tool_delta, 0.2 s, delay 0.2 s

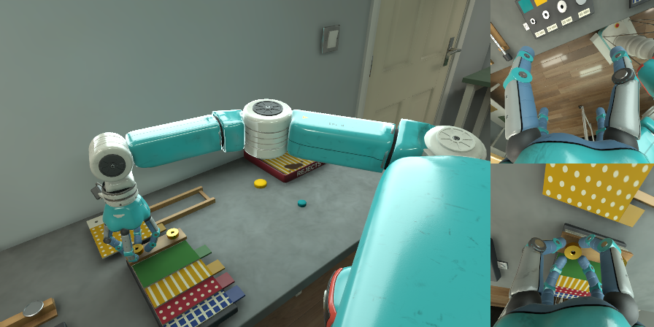R -243 465 475, -1 100 0, 99 1 16, 31, tips 0 -22 123, 22 0 123, 0 22 123, -22 0 123. L -305 199 90, 0 100 0, 48 0 88, 126, tips 0 73 123, 73 0 123, 0 -73 123, -73 0 123. Base. Camera 519, -2 50 87, 100 4 0

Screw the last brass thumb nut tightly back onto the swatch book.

R500500500500500500494t500505500i496500500m500496500r504500500 L500500500 B500500500
